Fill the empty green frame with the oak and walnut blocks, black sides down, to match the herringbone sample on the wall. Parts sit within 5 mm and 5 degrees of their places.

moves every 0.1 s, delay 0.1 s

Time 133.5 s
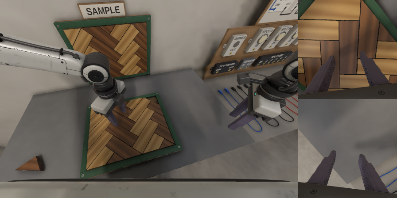C551 R589600301500600500551500586054e638534244 L464607306501600501532499595059e397510285 E500552

L446501472499494501500e448513456
L445501472499493501500e449525449
L445502471499493501500e451531439
L445501471499493501500e459532431
L445501472499494502500e468535426
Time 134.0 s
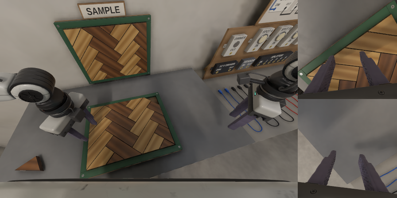C551 R589600301500600500551500586054e638534244 L435607290502600501520499598059e370523253 E500552

L445501472499494502500
L444502471499492502500
L444502471499491501500
L444504471498492501500
L445508471498494502500
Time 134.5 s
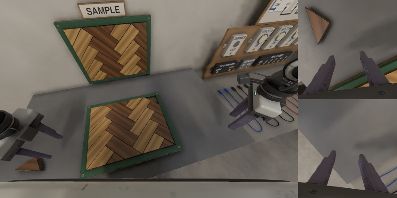C551 R589600301500600500551500586054e638534245 L406608275502600501506499600059e367543209 E500552

L452509475499496502500e519516453
L464508481499497501500e515511467
L476507487e510506483
Le503500494
hold
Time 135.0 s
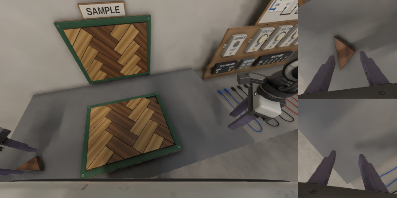C551 R589600301500600500551500586054e638534245 L389612266501600501502499600059e374548192 E500552

L499500500
hold
L499503500
L499508500
L499512500
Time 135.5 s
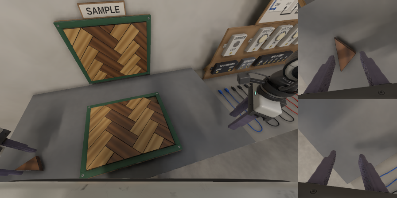C551 R589600301500600500551500586054e638534245 L389612266500600500502500600059e374548193 E500552

L500513499
L500512499500500501500
L500508500
L500504501500500500460
L500502501500500500460
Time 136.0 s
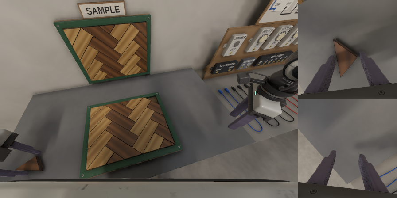C551 R589600301500600500551500586054e638534245 L389618266500600500502500600059e373547193 E500552

L500501500500500500460e501503500
hold
L500500500500500500460
L500500500500500500490
L500493500500500500490
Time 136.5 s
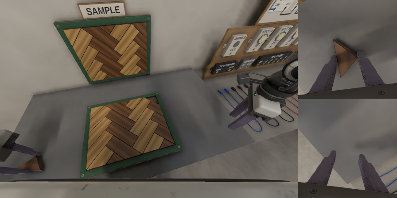C551 R589600301500600500551500586054e638534245 L389619266500600500501500600048e373548193 E500552

L500480500500500500490
L504471502
L512467507e494501514
L523473516500502500500
L535486524500505500500
